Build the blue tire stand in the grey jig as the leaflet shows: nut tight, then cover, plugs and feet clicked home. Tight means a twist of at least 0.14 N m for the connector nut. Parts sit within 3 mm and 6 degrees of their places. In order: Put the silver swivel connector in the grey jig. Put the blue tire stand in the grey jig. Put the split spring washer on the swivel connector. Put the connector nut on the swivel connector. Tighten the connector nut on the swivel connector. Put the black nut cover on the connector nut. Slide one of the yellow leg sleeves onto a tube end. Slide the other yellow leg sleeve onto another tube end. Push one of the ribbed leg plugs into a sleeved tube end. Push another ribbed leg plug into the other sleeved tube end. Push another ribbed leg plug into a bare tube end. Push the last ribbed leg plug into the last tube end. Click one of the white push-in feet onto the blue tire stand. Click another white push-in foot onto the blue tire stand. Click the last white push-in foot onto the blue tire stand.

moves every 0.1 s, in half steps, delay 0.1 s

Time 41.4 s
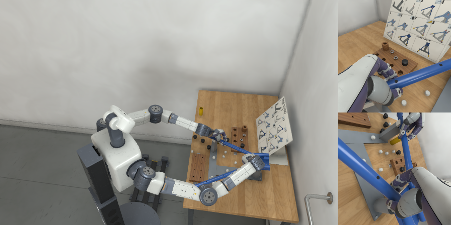C543 R613862504531595507468503595000t517546619i524553623m507550619r490542556l478542551e539833443 L582865557544585469439503421009t516467624i517442625m505446623r490456555l478458551e467818583

R496500501501500504500t503523488i495484493m498492497 L498502494498498501500
R496506501502500506500i495483493 L498502494498496501500t505461479i501520491m499510494
Rm499493497 L498502494496496499500i495522490m499509495
Rt503525487i494481491m500493496
R496496501t504525487m500493496 Li491523489
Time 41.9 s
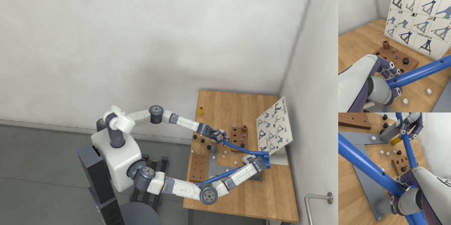C543 R612863504528596508468501595000t516545620i523553624m505547619r490542556l478542551e539833444 L582866557540587470439501421008t515467623i527441625m505447623r490456555l478458551e469818581

Rm500492496
Ri495480491 L498498494496498495500
Rt504526486m500492495
Ri495480490
L496498495
R498498499501500504500 L498500494497498497500
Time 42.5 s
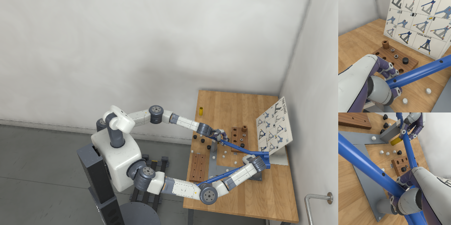C543 R612864504528596508468502595000t516545620i523553624m505546619r490542556l478542551e539833444 L582865557540586470438501421008t515467623i524441625m505446623r490456555l478458551e468818581

R498506499500500506500 L498502494496498501500
R497510497500500508500t503526487m500491494 L498504492497498503500
R497510497502500508500 L500504492497498505500
R497504497502500506500
Lm500507496
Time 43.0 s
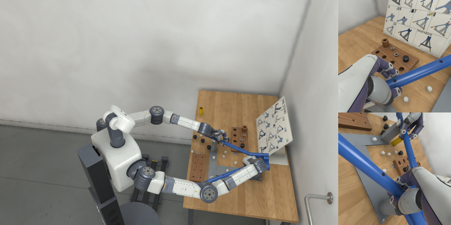C543 R612867504522597508468499595000t516545621i523553624m505546619r490542556l478542551e539833447 L582866557535589470438498422008t515467623i524441625m505446623r490456555l478458551e470817578

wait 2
Rm500490493
hold
R495490497
R493486496t503525487
hold
R495490497
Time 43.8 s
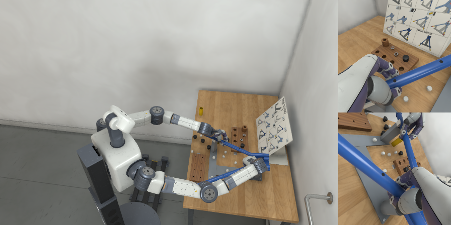C543 R612866504522597508468499595000t516545621i523553624m505545619r490542556l478542551e539833446 L582866557535589470438498422008t515467623i524441625m505446623r490456555l478458551e470817578

hold
hold
R498496501501498502500t502525487m499490492 L497500497498496499500
R501498502501498504500 L496498499
R501500502 L496498499498496501500
R500498500501500504500
